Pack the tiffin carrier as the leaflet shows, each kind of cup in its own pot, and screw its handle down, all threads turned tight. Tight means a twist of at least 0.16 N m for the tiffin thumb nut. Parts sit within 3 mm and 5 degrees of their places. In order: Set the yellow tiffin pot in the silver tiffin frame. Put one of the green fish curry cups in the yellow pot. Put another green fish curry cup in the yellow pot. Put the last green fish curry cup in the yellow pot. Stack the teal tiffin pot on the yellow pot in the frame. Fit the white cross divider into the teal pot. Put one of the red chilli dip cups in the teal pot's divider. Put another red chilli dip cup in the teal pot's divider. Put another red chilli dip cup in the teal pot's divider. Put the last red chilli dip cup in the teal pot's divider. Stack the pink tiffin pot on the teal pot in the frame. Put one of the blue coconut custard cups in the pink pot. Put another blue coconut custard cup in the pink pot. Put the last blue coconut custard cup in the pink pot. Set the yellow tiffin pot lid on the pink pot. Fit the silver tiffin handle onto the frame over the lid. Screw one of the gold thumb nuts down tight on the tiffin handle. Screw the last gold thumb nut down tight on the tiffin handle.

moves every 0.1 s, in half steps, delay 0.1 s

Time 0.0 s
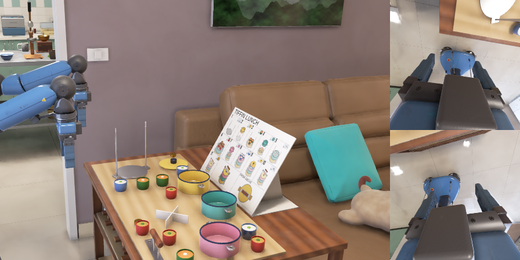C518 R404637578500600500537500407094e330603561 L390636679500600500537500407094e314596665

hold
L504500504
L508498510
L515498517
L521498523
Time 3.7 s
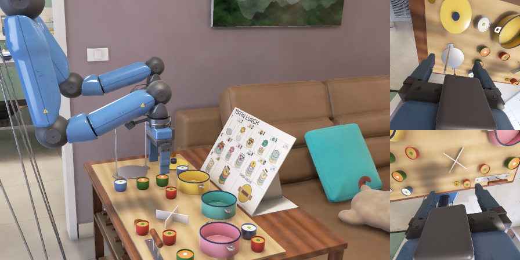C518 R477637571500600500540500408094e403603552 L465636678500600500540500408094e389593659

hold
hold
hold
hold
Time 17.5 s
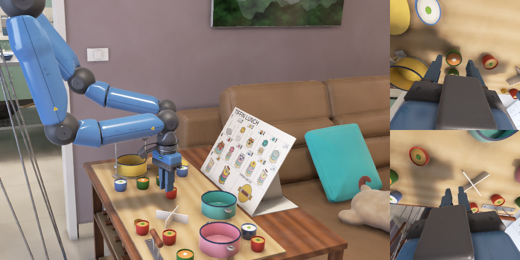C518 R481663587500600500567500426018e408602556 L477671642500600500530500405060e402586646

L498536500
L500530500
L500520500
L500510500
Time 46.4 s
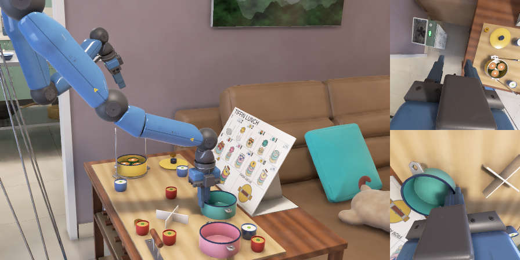C518 R512677586500600500408500462004e441587564 L424607727531590531541517411051e361602663

R494454506500494500500
R486440516500486500500
R471442537500472500500
R455450555500458500500
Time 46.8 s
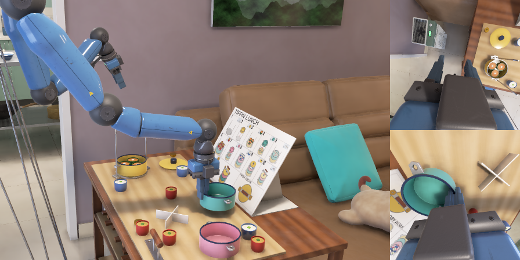C518 R510666588500600500411500455004e435591564 L424607727531590531541517411051e361602663

R445456567500446500500
R440460573500440500500
R438464573500440500500
R438464573500440500500
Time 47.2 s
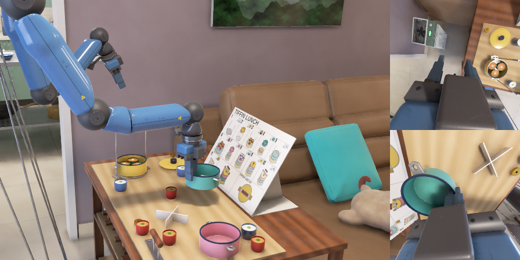C518 R498657603500600500437500423004e425595568 L424607727531590531541517411051e361602663

R438464575502440500500
R438464575502440500500
R438462575500438502500
R438462575500438502500
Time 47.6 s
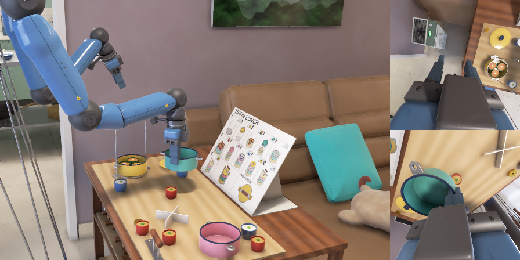C518 R484649619500600500478500402004e420596572 L424607727531590531541517411051e361602663

R440462577500440500500
R440462577502440500500
R438462575502440500500
R438464573500440500500
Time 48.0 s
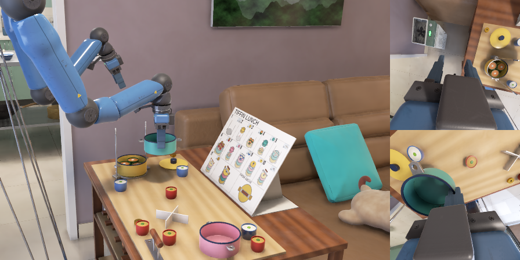C518 R470641636500600500524500403004e416595579 L424607727531590531541517411051e361602663

R441464569500444500500
R445466563502448502500
R461476547502462502500
R477484530500476502500
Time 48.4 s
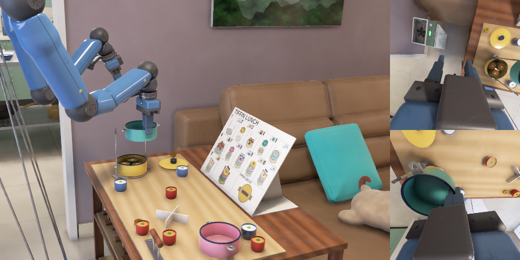C518 R457633651500600500563500423004e414593586 L424607727531590531541517411051e361602663

R488492514
R496496504502496500500
hold
hold
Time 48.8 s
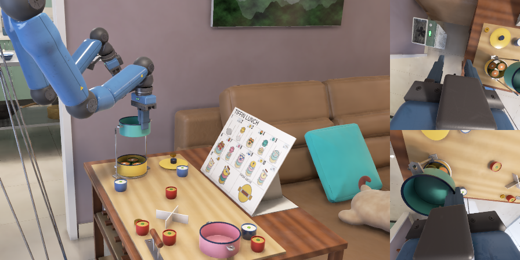C518 R456632653500600500568500426004e414592588 L424607727531590531541517411051e361602663

hold
R494500504
R490500510
R484502514502502502500
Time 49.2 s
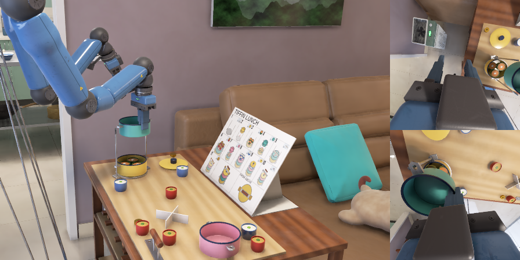C518 R455633654500600500568500426004e414592588 L424607727531590531541517411051e361602663

R482504516
R484508512
R488512508
R494524504
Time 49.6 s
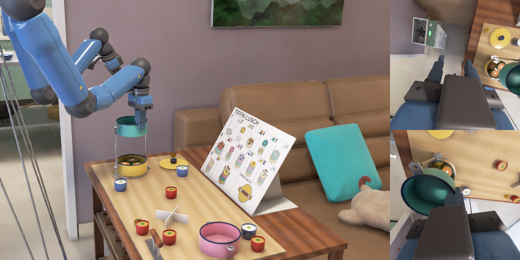C518 R452634657499600501567501426004e413592589 L424607727531590531541517411051e361602663

R498536500
R500554500
R500568500
R500576500
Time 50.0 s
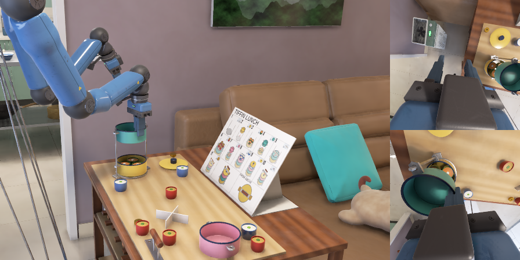C518 R452644657499600500567501426004e412592588 L424607727531590531541517411051e361602663

R500576500
R500564498
R500546498
R500526500
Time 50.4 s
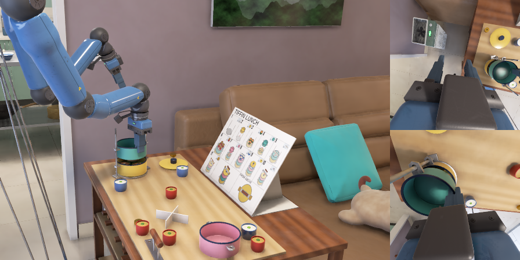C518 R452660657499600500567501426004e412592588 L424607727531590531541517411051e361602663

R500512500500502500514
hold
R498502500
hold
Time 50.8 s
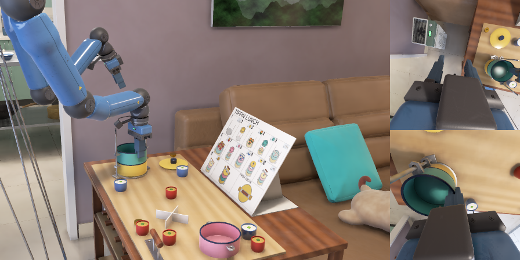C518 R452662657499600500566500425009e413592589 L424607727531590531541517411051e361602663

hold
hold
hold
hold
R500490500
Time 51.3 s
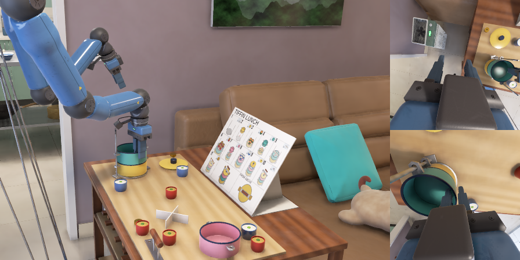C518 R451663657499600500566501425018e413592589 L424607727531590531541517411051e361602663

R500482500
R500474500
R500468498
R504470490
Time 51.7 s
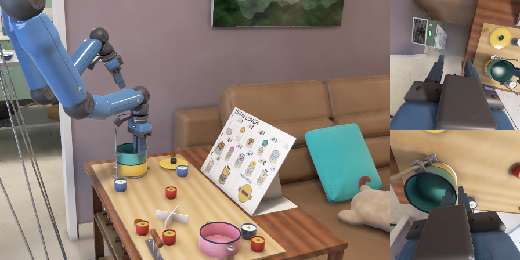C518 R452658657499600501566501425018e412593588 L424607727531590531541517411051e361602663

R509478476
R519486452
R529492429
R536498413
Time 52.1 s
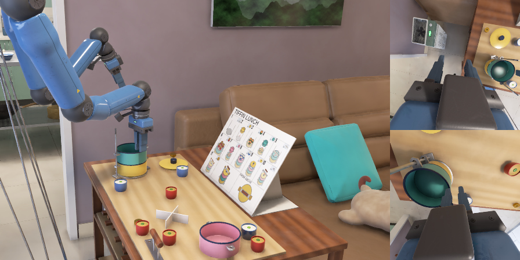C518 R455654650499600501566501425018e411596581 L424607727531590531541517410051e361602663

R540502405500502500500
R542508403500512500500
R542512403498522500500
R544518405498532500500
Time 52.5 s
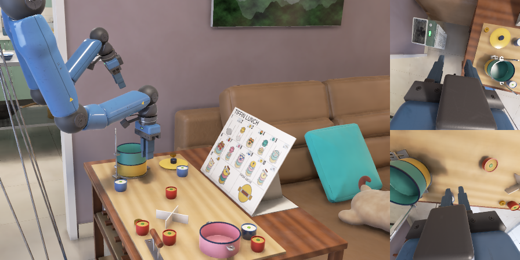C518 R464655629499600501561502421018e409600569 L424607727531590531541517410051e361602663

R544522407498542500500
R546524409498548500500
R546524409498548498500
R546524407498548498500
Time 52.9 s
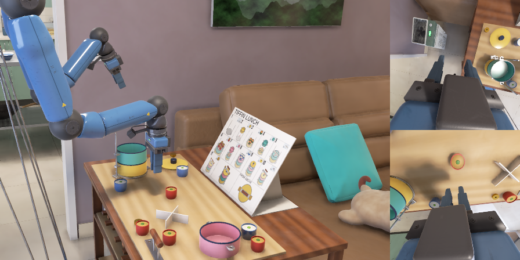C518 R474660609499600501533501406018e409601562 L424607727531590531541517411051e361602663

R544524407498546500500
R544524409500546500500
R546524409500548498500
R544524411498546498500
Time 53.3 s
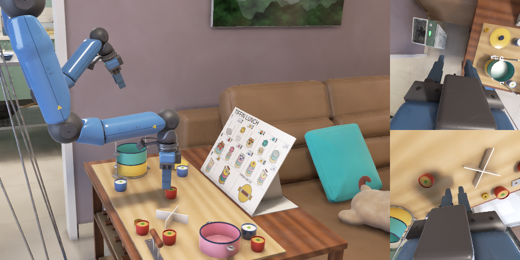C518 R483665588499600501498501400018e411602557 L424607727531590531541517410051e361602663

R540520419498540498500
R529514441498530498500
R517508464498520500500
R510504484
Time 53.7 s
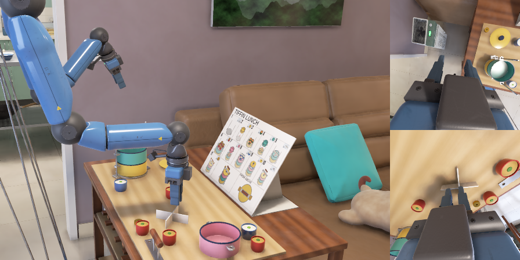C518 R491669573500600500471500404018e414601555 L424607727531590531541517411051e361602663

R504500494500504500500
hold
hold
hold
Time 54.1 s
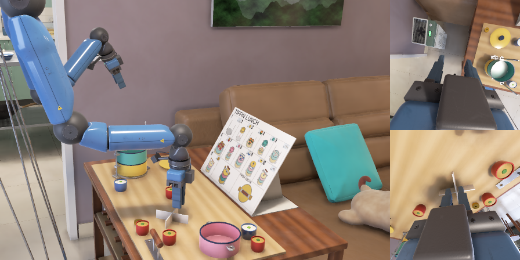C518 R492670572499600500468500405018e415601554 L424607727531590531541517411051e361602663

R500510500
R500520500
R500528500
R500534500
